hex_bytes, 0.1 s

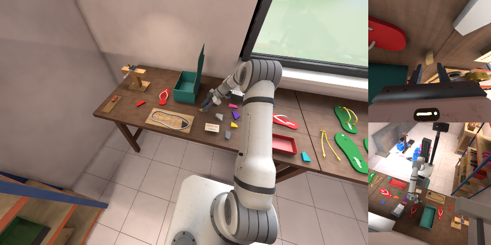R 133 646 618, -60 80 -9, 14 0 -99, 38. Base. Camera 685, 0 80 60, 100 0 0

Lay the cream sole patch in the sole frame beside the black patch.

81C80D813800800800B8D800800800
